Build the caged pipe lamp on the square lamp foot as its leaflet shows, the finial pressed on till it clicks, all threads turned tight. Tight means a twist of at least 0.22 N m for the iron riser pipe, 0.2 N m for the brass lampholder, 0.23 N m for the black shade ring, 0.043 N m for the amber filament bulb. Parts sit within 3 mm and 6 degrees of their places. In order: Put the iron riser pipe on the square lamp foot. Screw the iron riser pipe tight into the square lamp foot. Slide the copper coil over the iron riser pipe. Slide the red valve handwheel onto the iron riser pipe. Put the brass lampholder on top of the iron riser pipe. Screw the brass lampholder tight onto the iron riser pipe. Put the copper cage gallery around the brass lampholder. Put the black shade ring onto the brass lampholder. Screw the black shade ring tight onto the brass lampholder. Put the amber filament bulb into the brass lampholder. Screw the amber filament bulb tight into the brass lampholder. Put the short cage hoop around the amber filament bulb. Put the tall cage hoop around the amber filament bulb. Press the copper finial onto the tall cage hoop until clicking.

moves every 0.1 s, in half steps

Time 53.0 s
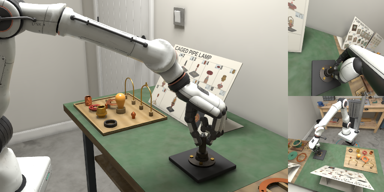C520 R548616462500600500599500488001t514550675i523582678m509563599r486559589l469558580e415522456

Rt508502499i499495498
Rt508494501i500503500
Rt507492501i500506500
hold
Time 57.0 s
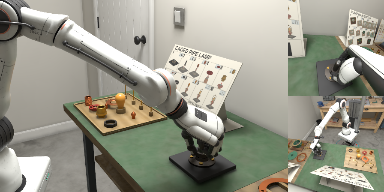C520 R548627463505595531599500485011t520543676i522589678m509562599r486557588l470557579e417523452

R496498498500508500500m500500496r500501496l500501497
R496498498500510500500t505530490m500500496r500501496l500501497
R498498497500510500500
R498498497500508500500m500500496r500501496l500501497
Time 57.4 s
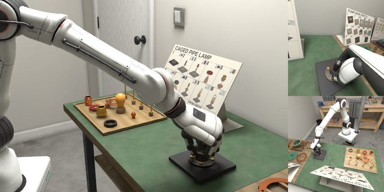C520 R548627463507595531598500479011t519543676i522589678m509562594r486558583l470558575e416523453

R498498497500506500500m500500496
hold
R496498498499504498500t507530490m500501497r499502498l500501499
R496498498499504498500
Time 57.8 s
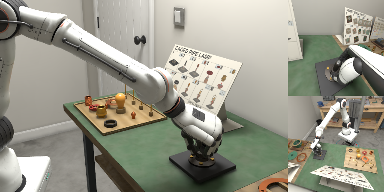C520 R547627463508595531597500476011t519543676i522589678m509563590r486559580l469559573e416523453

R498498497500504500500
R498498497500504500500
R498498497500506500500
hold
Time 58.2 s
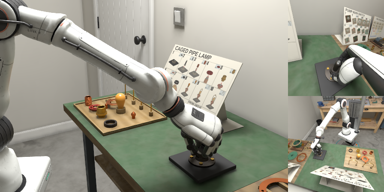C520 R547627463508595531597500474012t519543676i522589678m509563589r486560580l469560572e415523453

R498498497499504498500
R498498497499506498500
Rt509530490m500501500r500501499
R498498497500504500500
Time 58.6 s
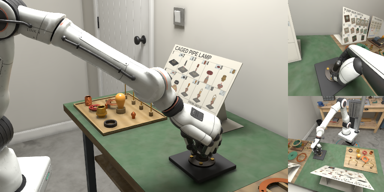C520 R547627463509595530596500472012t519543676i522589678m509564589r486560579l469560572e415522453

R498498497500504500500
R498498497500506500500
hold
R497498499500498500500
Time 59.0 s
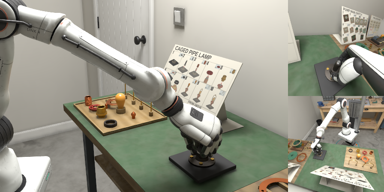C520 R547627463510595530595500470012t519543676i522589678m509564588r486561579l469560572e415522454

hold
hold
hold
hold
R497498499500506500500
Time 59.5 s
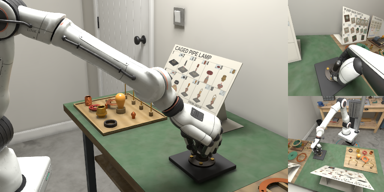C520 R547627463509595530596500472012t520543676i522589678m509564589r486561579l469560572e415522453

R497498499500510500500
R497498499500510500500
R497498499500510500500
R496498498499512498500t511530490
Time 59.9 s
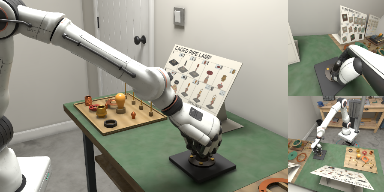C520 R547627463511595530594500466012t519543676i522589678m509564589r486561579l469560572e414522454

R496498498499512498500
R499498498500498500500
hold
hold
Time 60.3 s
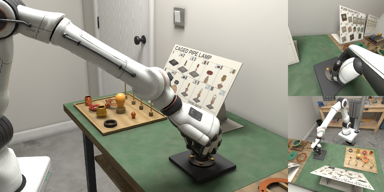C520 R547627463511595530594500465012t520543676i522589678m509564589r486561579l469560572e414522454

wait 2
Rt507522494i503479494
Rt502506499i501494499
Rt500499500i500501500
Rt500499500i500501500
Rt501498500i500502500
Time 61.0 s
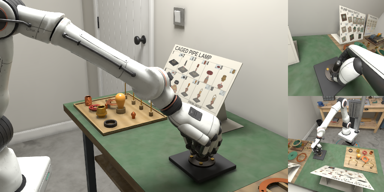C520 R547627463511595530594500465016t519541677i522592679m509564589r486561579l469560572e414522454

Rt501498500
Rt501494500i499506500m500500503r500499502l500499502
Rt501490500i499510500m500497506r500499505l501497504
Rt501492500m500498510r500496506l501497508
